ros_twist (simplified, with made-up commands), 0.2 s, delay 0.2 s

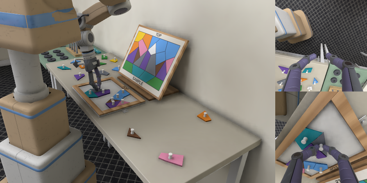R 278 -110 30, 4 -20 -98, 97 24 -1, 6, tips 0 -12 146, 0 11 146. L 270 411 171, 0 0 -100, 26 97 0, 25, tips 0 21 146, 0 -21 146. Base. Camera -551 -731 528, 80 39 -45, 45 -89 2

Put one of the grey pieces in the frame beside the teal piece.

right_twist: {linear: {x: -0.001, y: -0.004, z: 0.000}, angular: {x: 0.00, y: 0.00, z: 0.00}}
right_gripper: {position: 0.006}
right_thumb: {thumb_x: 0.000, thumb_y: -0.014, thumb_z: 0.004}
right_index: {index_x: 0.000, index_y: 0.019, index_z: 0.006}
left_twist: {linear: {x: 0.000, y: 0.000, z: 0.000}, angular: {x: 0.00, y: 0.00, z: 0.00}}
left_gripper: {position: 0.025}
left_thumb: {thumb_x: 0.000, thumb_y: 0.000, thumb_z: 0.000}
left_index: {index_x: 0.000, index_y: 0.000, index_z: 0.000}
cmd_vel: {linear: {x: 0.000, y: 0.000}, angular: {z: 0.00}}
